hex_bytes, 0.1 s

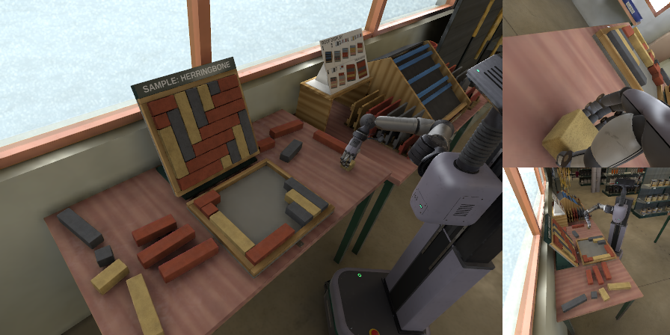R 510 885 1065, 0 100 0, -67 0 -74, 47, tips 13 9 105, 17 68 106, 3 70 105, -11 66 103. Base. Camera 1720, 4 66 75, 100 -6 0

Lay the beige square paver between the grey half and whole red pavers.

800800800800800800A7081A8B87A780079D7E78007CC7F380D7DF801800800800
